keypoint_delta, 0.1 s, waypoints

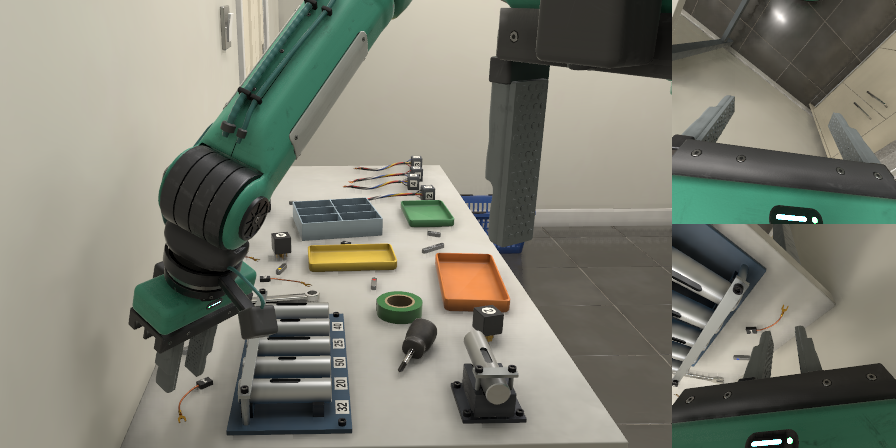R -156 364 581, -26 94 22, -62 1 -79, 26. L 113 101 240, 0 100 0, 52 0 -86, 110. Camera 423, 0 34 94, 100 0 0

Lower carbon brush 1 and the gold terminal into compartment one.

R500501500496501496501500504 L501499500500501500499501499
